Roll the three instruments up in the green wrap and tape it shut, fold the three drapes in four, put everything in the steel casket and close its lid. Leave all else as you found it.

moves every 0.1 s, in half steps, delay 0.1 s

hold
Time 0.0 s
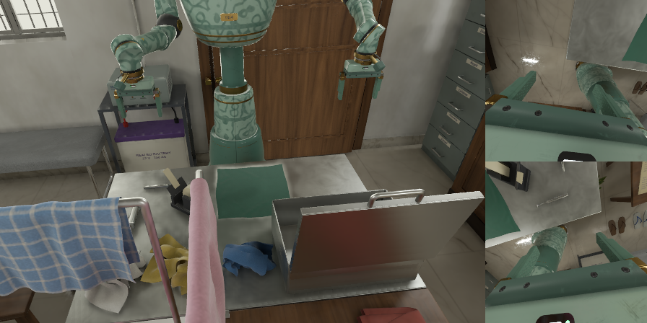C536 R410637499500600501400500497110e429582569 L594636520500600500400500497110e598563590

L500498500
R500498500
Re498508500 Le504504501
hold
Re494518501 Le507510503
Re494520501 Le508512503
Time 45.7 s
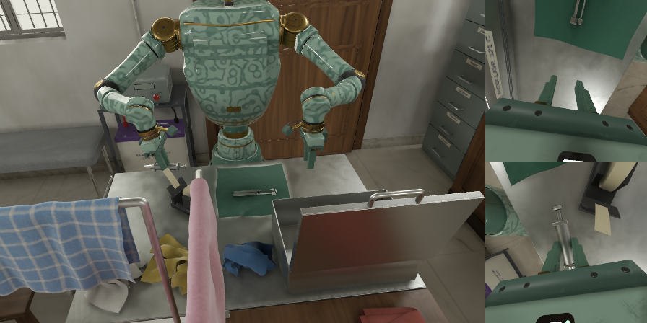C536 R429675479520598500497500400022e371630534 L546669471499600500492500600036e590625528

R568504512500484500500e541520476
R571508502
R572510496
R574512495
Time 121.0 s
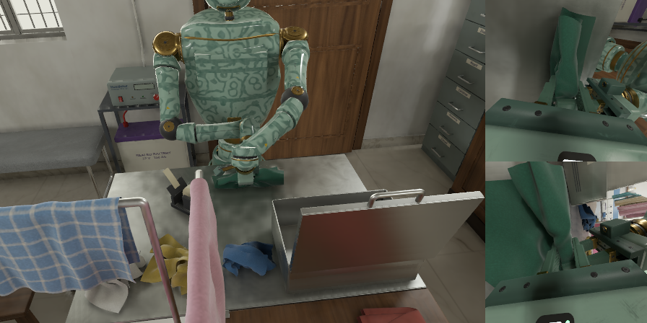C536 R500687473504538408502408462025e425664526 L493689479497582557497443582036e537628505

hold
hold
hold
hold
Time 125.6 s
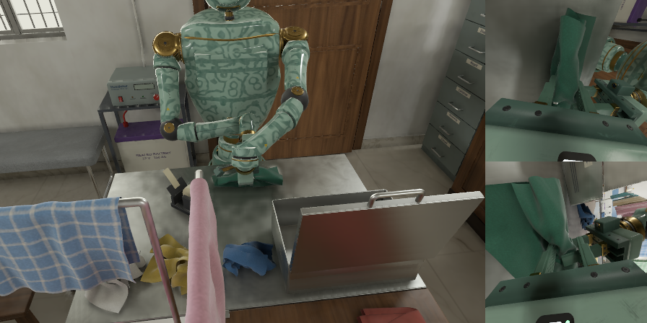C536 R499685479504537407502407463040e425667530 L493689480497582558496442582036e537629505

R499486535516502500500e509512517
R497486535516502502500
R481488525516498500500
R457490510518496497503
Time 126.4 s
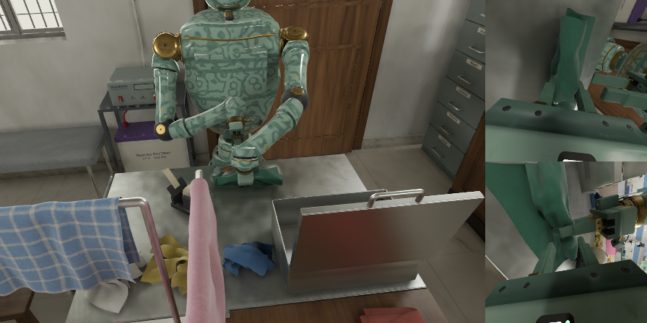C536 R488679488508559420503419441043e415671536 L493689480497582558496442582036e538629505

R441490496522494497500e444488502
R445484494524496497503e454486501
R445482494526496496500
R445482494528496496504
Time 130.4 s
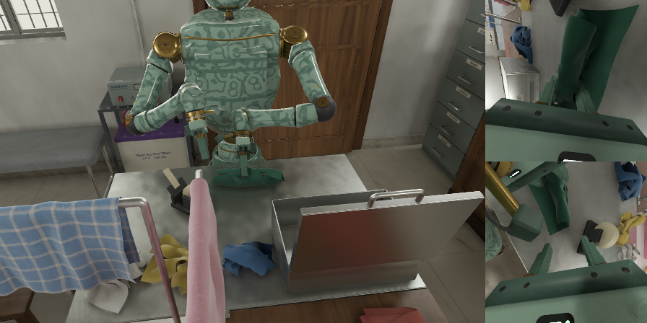C536 R461672486520585451503449414055e392662534 L494687477503561421498579561035e563641513

L498492502471500498500
L498492502471500498500
L500492502471500498500
L500492502471502498500e491514505
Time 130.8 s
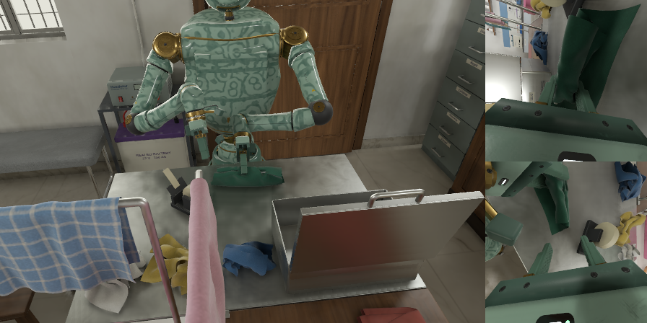C536 R461672486519585451503449414055e392662534 L493685476504543410499590543035e562646516

L500492502472502500500e490512503
L500494502482500501500e492508503
L500496502
hold
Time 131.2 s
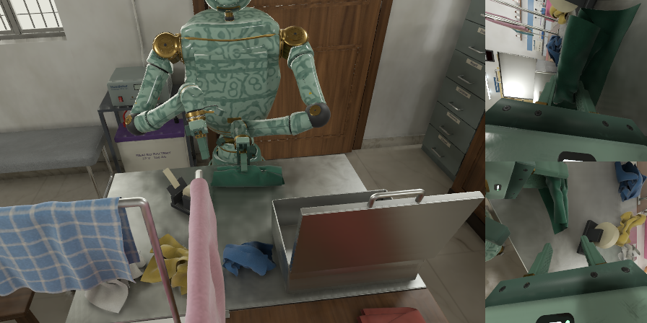C536 R461672486520585451503449414055e392662534 L493684477503526403499597526035e560649517

hold
hold
hold
hold
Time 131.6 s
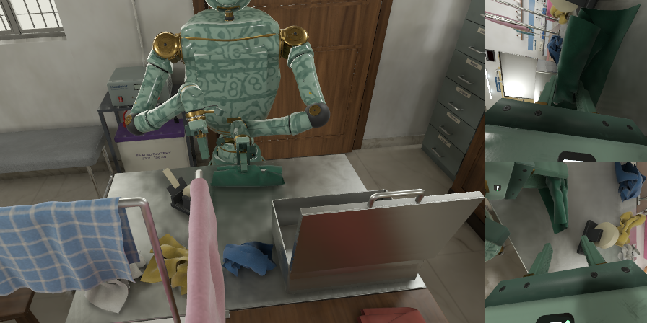C536 R461672486520585451503449414055e392662534 L493684477504525403499597525035e560649517

hold
hold
hold
hold
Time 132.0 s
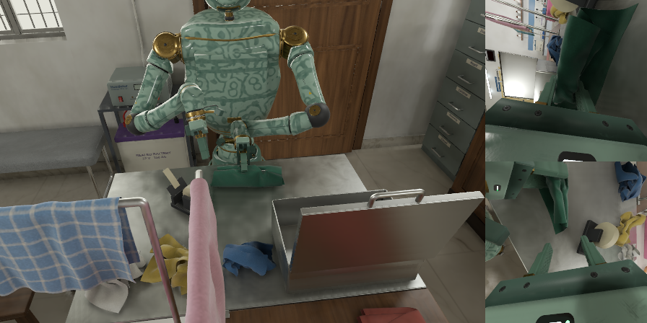C536 R461672486520585451504449414055e392662534 L493684477504526403499597526036e560649517

hold
hold
R509496491516500502500
R517492481531500504503
R521490479535500505500
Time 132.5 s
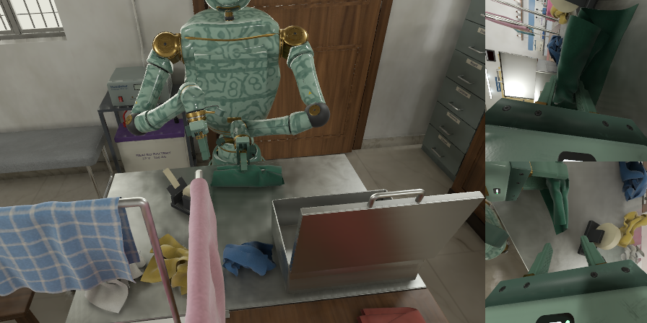C536 R462672484519589458504456410055e393661531 L493684477504525403499597525036e560649517

R521490481535500505500
R521488481535500503500
R519488479535500503504
R519488479535500503500
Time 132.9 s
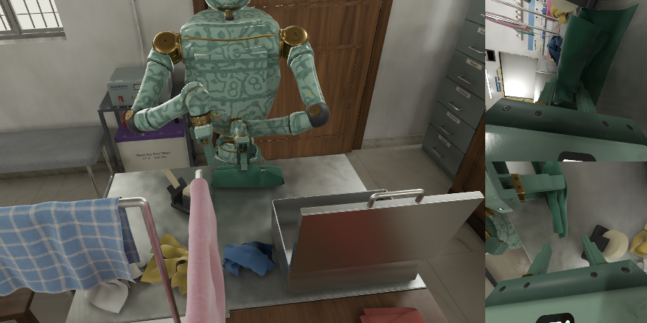C536 R467670480516597483505482402062e399651518 L493684477504525403499597525036e560649517

R521488481535500503500e537456460
R531494487531500504500e548464467
R541502492527500506500
R545506491525500506500
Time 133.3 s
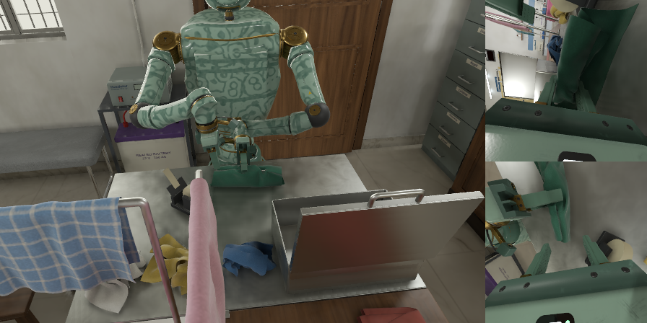C536 R473669476512599508505507400062e407641509 L493684477504526403499597525036e560649517

R543506492525498504500e557462476
R543506492527498504500e562462479
R545506491527500504500
R545506491525500506500
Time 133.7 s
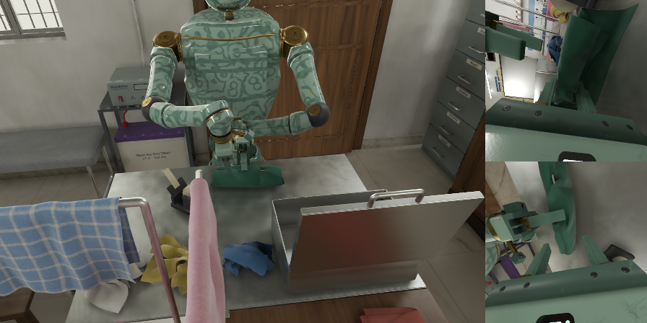C536 R482670474508596528505528404062e421633503 L493684477504526403499597526036e560648517

R546506495523500507500
R550514509521498505500
R552524521517498504500
R543522520512498502500
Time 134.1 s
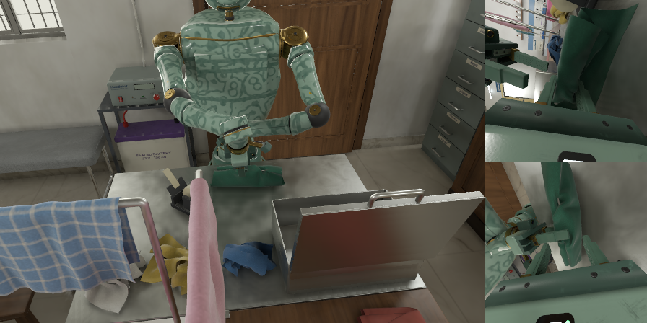C536 R493673474504589546504546411062e441626503 L493684477504526403499597526036e560649517

R533516515508498503500
R527516520508498503500
R523514519508498503500e571464528
R513504506502500502500e552466521
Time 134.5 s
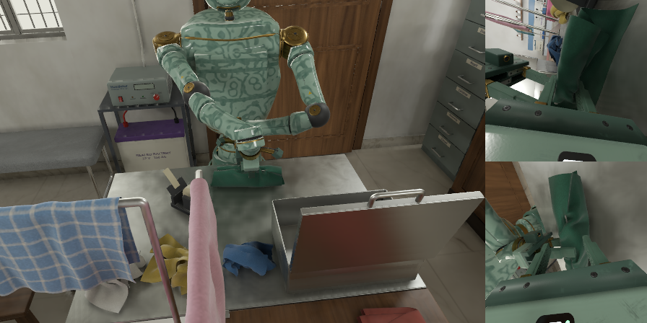C536 R499677478502585552504552415062e456622507 L493684477504526403499597526036e560649517

R503494492e518482510
hold
hold
R500500500
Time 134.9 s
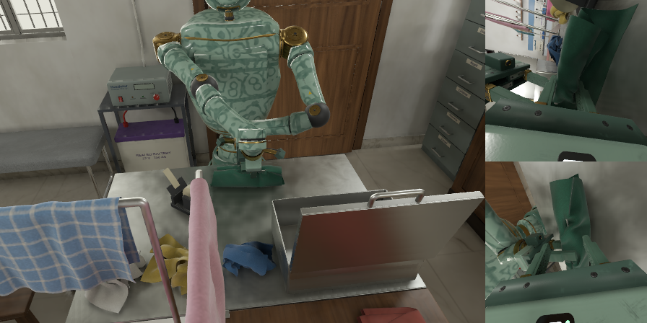C536 R501677478501585553504553415062e463618510 L493684477504526403499597526036e560649517

hold
Re487504496
R500504502
R501508506
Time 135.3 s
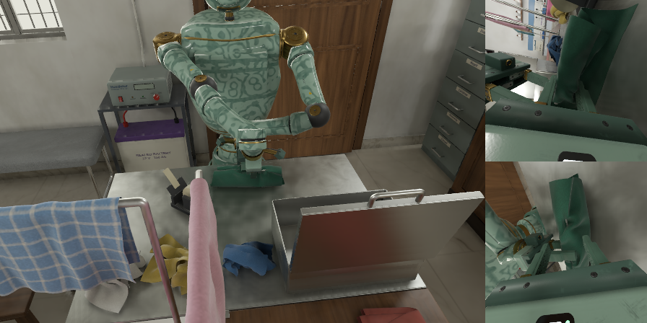C536 R501678478501585553504553415062e462618509 L493684477503526403499597526036e560649517

R501508508
R499508508
R499508506
R501508506
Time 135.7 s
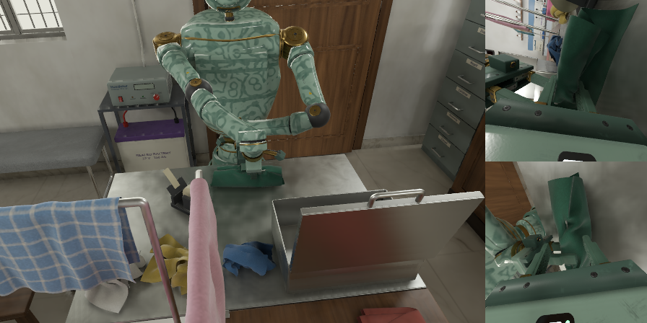C536 R501680480501585553504553415062e458620508 L493684477504526403499597526036e560649517

R501508508
R501508508
R499510506
R501510506
